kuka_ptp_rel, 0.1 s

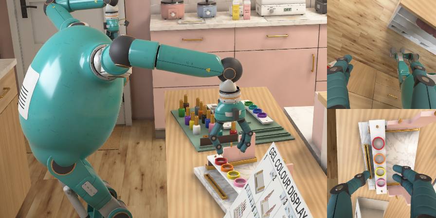R joints 98 132 -99 83 114 -77 -23, 245 -712 139, 2 -1 -100, 99 -15 2, 50, tips 0 -34 145, 12 33 146, -12 33 147. L joints 121 125 -75 143 -60 95 -44, 265 349 218, 0 0 -100, 0 -100 0, 126, tips 0 75 145, 12 -74 147, -12 -74 147. Torso joints 414. Base. Camera -465 -1842 750, 38 86 -34, 91 -42 -4

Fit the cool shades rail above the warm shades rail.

R: PTP_REL {A1 -0.01, A2 -0.63, A3 3.66, A4 2.36, A5 -0.80, A6 -2.30, A7 4.15}
L: PTP_REL {A1 -0.05, A2 -0.08, A3 -0.04, A4 0.00, A5 -0.05, A6 -0.05, A7 0.05}
